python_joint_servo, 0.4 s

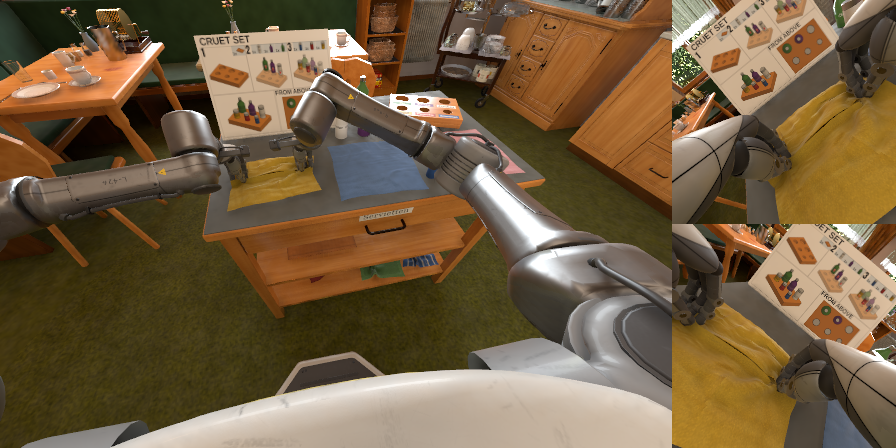R joints 67 32 -48 89 -137 85 -129, 683 -8 820, 0 0 -100, 99 14 0, 0, tips 21 64 130, 25 74 136, 7 78 134, -11 72 131. L joints 66 58 -70 119 44 -77 80, 662 174 820, 0 0 -100, -100 0 0, 0, tips 21 -62 130, 25 -76 135, 7 -72 135, -11 -72 131. Torso joints 562. Base. Camera 130 -12 1254, 61 -10 -79, -17 -99 0
right.servo_j([1.175, 0.553, -0.834, 1.559, -2.393, 1.479, -2.252])
right.gripper.move(0.000)
right.move_thumb(0.021, 0.064, 0.130)
right.move_index(0.025, 0.074, 0.136)
right.move_middle(0.007, 0.078, 0.134)
right.move_ring(-0.011, 0.072, 0.131)
left.servo_j([1.158, 1.011, -1.223, 2.078, 0.773, -1.336, 1.399])
left.gripper.move(0.000)
left.move_thumb(0.021, -0.062, 0.130)
left.move_index(0.025, -0.076, 0.135)
left.move_middle(0.007, -0.072, 0.135)
left.move_ring(-0.011, -0.072, 0.131)
torso.move(0.562)
base.move(0.000, 0.000, 0.000)

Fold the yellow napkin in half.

right.servo_j([1.179, 0.555, -0.833, 1.558, -2.389, 1.481, -2.254])
right.move_thumb(0.022, 0.081, 0.120)
right.move_index(0.023, 0.055, 0.129)
right.move_middle(0.006, 0.075, 0.133)
right.move_ring(-0.011, 0.073, 0.131)
left.servo_j([1.162, 1.010, -1.221, 2.076, 0.777, -1.339, 1.398])
left.move_thumb(0.022, -0.079, 0.120)
left.move_index(0.024, -0.062, 0.132)
left.move_middle(0.007, -0.065, 0.132)
left.move_ring(-0.011, -0.073, 0.132)
